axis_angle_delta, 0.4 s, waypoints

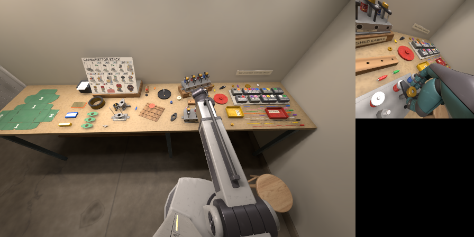R 656 194 978, -2 0 -100, 74 -67 -2, 28, tips 13 25 122, 23 67 122, 6 68 123, -8 29 65, -17 31 57. Base. Camera 22 197 1678, 54 19 -82, 34 -94 0

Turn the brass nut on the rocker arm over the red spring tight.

position: 0.0 0.0 0.0; rotation: 0.02 -0.01 1.00 47.7; gripper: 2.8; thumb: 0.1 0.1 0.0; index: 0.1 0.1 0.1; middle: 0.0 0.0 0.0; ring: -0.1 0.3 1.0; little: 0.0 0.1 1.3
base: 0.0 0.0 0.0
